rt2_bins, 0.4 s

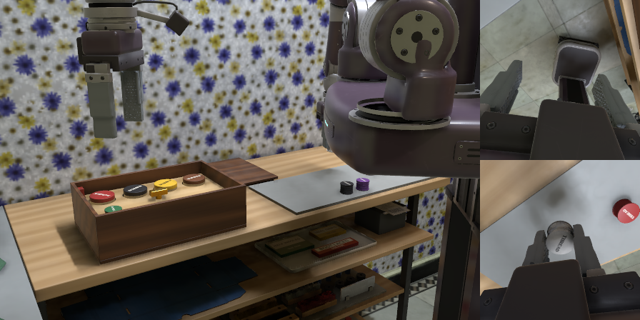R 109 -565 107, 0 -1 -100, -95 -30 1, 34. L 441 215 339, 0 0 -100, 0 -100 0, 94. Camera 177 853 484, 14 -95 -29, -99 -14 -1

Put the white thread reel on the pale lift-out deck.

0 186 194 140 129 129 176 197 128 128 128 128 128 128 0
